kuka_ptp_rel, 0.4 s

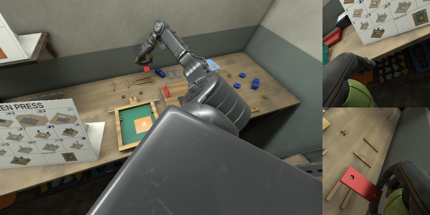R joints 30 54 3 64 78 -86 -71, 483 -529 902, 10 -8 -99, 65 76 0, 15, tips 18 25 107, 17 66 108, 7 45 63, -10 42 56, -22 42 51. L joints -15 52 36 132 74 -89 -5, 331 357 969, -1 -1 -100, -91 42 0, 96, tips 15 12 123, 21 -106 124, 4 -106 125, -13 -107 122, -28 -104 102. Torso joints 427. Base. Head -57 57. Camera 59 -59 1382, 29 -45 -84, -84 -54 0

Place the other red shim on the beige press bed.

R: PTP_REL {A1 -0.28, A2 0.13, A3 0.28, A4 -0.06, A5 0.22, A6 -0.01, A7 -0.23}
R: GRIP(0.6)
L: PTP_REL {A1 -0.10, A2 -0.06, A3 0.23, A4 0.51, A5 -0.01, A6 -0.18, A7 0.30}
SET_base({forward -4.9, left -7.0, turn_left -0.81})
